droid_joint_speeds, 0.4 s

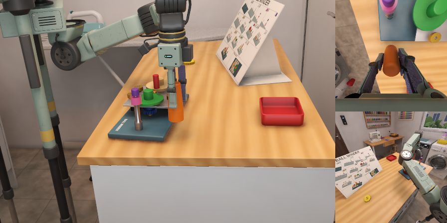R joints 29 109 81 69 74 106 108, 471 -536 111, -1 1 -100, 48 88 1, 36. Torso joints 592. Base. Camera 253 -1434 473, 20 90 -40, 97 -24 -6

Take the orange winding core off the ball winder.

[0.17, -0.13, 0.14, -0.25, 0.14, -0.12, 0.14, 0.78, 0.000, 0.000, 0.000, 0.000]
